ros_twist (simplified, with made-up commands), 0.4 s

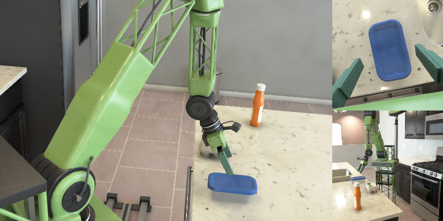R 675 -37 143, 33 -35 -88, -72 -69 0, 104. Base. Camera -353 -825 911, 61 67 -42, 76 -65 6

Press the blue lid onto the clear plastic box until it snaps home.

twist: {linear: {x: -0.021, y: 0.022, z: 0.112}, angular: {x: 0.00, y: 0.00, z: 0.00}}
gripper: {position: 0.104}
cmd_vel: {linear: {x: 0.000, y: 0.000}, angular: {z: 0.000}}
